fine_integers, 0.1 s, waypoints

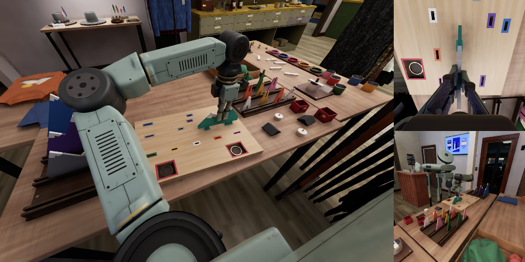R 592 -291 935, -1 0 -100, 100 -8 -1, 5. Base. Camera 230 -31 1309, 63 -27 -73, -39 -92 0
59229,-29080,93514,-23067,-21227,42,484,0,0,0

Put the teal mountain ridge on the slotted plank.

59206,-29114,92686,-23165,-21311,-4,0,25,66,-7
